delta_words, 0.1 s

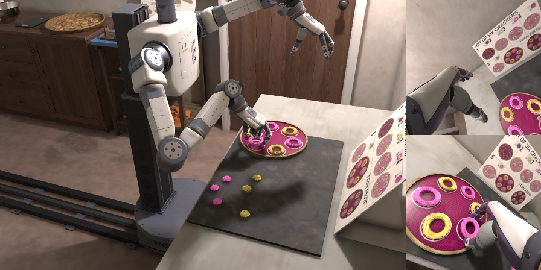R 153 846 1261, 0 100 0, 92 0 -38, 53, tips 15 13 125, 24 80 126, 6 81 125, -10 43 56, -22 42 50. L 340 539 1306, 0 100 0, -93 0 38, 96, tips 15 12 123, 21 -106 124, 4 -106 125, -13 -107 122, -28 -104 102. Base. Camera 894, -3 54 84, 100 6 0

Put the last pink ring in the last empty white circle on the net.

R down 11 close 15t501512499i499494499m500494499r500500500l500500500 L right 0 B500500500
